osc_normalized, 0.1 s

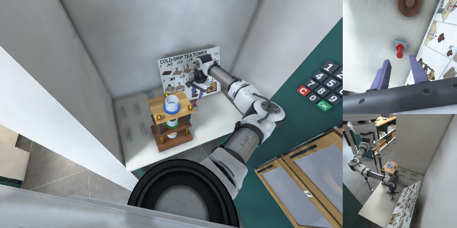R 833 -47 855, 0 0 -100, 51 86 0, 37. Base. Head 9 54. Camera 242 12 1449, 58 10 -81, 16 -99 0

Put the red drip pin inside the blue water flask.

[0.000, 0.000, -0.026, 0.000, 0.000, 0.000, 0.32, 0.000, 0.000, 0.000, 0.000, 0.000]
